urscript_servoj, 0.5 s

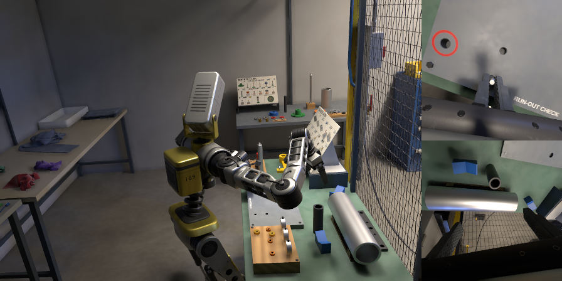R joints 100 84 -75 125 -91 91 -130, 392 -339 1099, 41 0 -91, 13 99 6, 110. L joints 39 44 -65 123 42 -87 49, 368 135 825, 24 -8 -97, -34 -94 0, 11. Torso joints 423. Base. Camera -523 -1325 1775, 39 85 -35, 89 -45 -10
servoj([1.7389, 1.4575, -1.3133, 2.1884, -1.5876, 1.5938, -2.2764]) # right
rq_move(0) # right
servoj([0.6817, 0.7628, -1.1408, 2.1421, 0.7387, -1.5200, 0.8486]) # left
rq_move(231) # left
set_torso([0.423])
set_base([0.000, 0.000, 0.0000])

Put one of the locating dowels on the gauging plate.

servoj([0.6782, 0.7628, -1.1430, 2.1393, 0.7332, -1.5148, 0.8476]) # left
rq_move(182) # left
set_base([0.000, 0.000, -0.0001])
